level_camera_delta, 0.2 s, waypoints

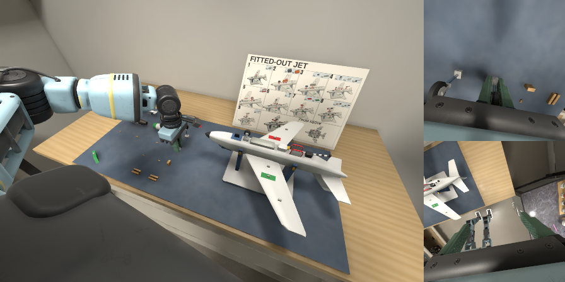R 411 130 38, 0 100 0, 88 0 -48, 110. L -132 470 417, 0 100 0, -36 0 -93, 13. Base. Head 29 46. Camera 494, 0 72 69, 100 0 0

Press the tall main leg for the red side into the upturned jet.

R500500500 L500494501500500500487 B500500500 E500499
